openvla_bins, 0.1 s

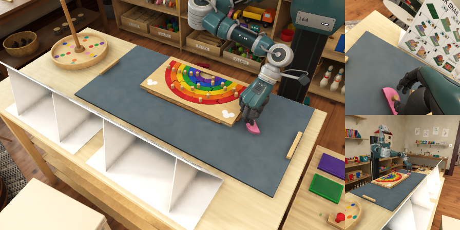R 278 10 957, 7 68 73, -76 51 -41, 21, tips 15 29 125, 24 65 126, 6 65 126, -10 40 66, -21 39 59. Base. Camera 780, -6 -68 -73

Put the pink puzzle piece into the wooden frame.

128 131 131 128 128 128 57 128 128 128 128 128 128 128 128 128 128 128 128 128 128 128 128 128 128
